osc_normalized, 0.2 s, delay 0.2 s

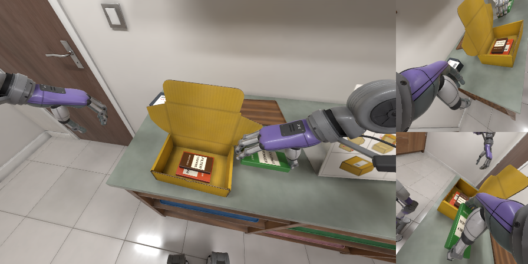R 330 -176 993, 0 -1 -100, 24 97 -1, 96, tips 16 -19 119, 21 113 120, 4 112 122, -13 113 118. L 434 320 1023, 0 0 -100, -64 76 0, 39, tips 15 -20 124, 21 -74 125, 4 -74 125, -13 -75 122. Base. Head 0 50. Camera 161 0 1316, 64 0 -77, 0 -100 0

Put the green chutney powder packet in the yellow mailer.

[0.061, 0.292, -0.028, -0.002, -0.033, 0.001, -1.00, 0.000, 0.000, 0.000, 0.000, 0.000, 0.000, 0.000, 0.000, 0.000, 0.000, 0.000, 0.000, 0.000, 0.000, 0.000, 0.000, 0.000, 0.000, 0.18, 0.000, 0.000, 0.000, 0.000, 0.000, 0.000, 0.000, 0.000, 0.000, 0.000, 0.000, 0.000, 0.000, 0.000, 0.000, 0.000, 0.000]
